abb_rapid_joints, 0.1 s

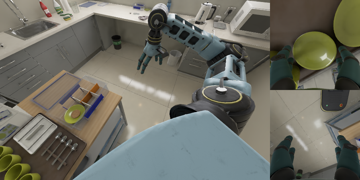R joints 62 75 -45 118 -88 109 130, 399 -330 231, 0 0 -100, 0 100 0, 112, tips 19 -66 131, 19 66 131, -19 66 131, -19 -66 131. L joints 59 83 -79 69 -86 70 65, 397 609 30, 0 0 -100, 16 99 0, 112, tips 18 68 129, 19 -69 129, -19 -69 130, -19 69 129. Torso joints 710. Base. Camera 112 -38 578, 46 -31 -83, -55 -83 0
T_ROB_R: MoveAbsJ [61.7,74.9,-45.0,117.8,-88.1,108.8,130.3], vmax, fine, tool0;
T_ROB_R: g_MoveTo 111.7;
T_ROB_R: Set_thumb [18.6,-65.9,131.2];
T_ROB_R: Set_index [18.6,65.7,131.2];
T_ROB_R: Set_middle [-18.6,65.7,131.2];
T_ROB_R: Set_ring [-18.6,-65.7,131.2];
T_ROB_L: MoveAbsJ [59.1,83.1,-78.9,68.5,-85.8,70.2,65.0], vmax, fine, tool0;
T_ROB_L: g_MoveTo 111.7;
T_ROB_L: Set_thumb [18.1,68.5,129.4];
T_ROB_L: Set_index [18.6,-69.2,129.5];
T_ROB_L: Set_middle [-18.6,-69.0,129.5];
T_ROB_L: Set_ring [-18.6,69.1,129.3];
Set_torso [710.1];
Set_base [0.0,0.0,0.0];

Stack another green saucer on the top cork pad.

T_ROB_L: MoveAbsJ [58.4,82.5,-79.2,68.0,-85.6,69.3,64.8], vmax, fine, tool0;
T_ROB_L: Set_thumb [18.1,68.6,129.3];
T_ROB_L: Set_index [18.6,-69.2,129.0];
T_ROB_L: Set_middle [-18.6,-68.9,129.0];
T_ROB_L: Set_ring [-18.6,68.9,129.1];
Set_base [0.0,0.1,0.0];
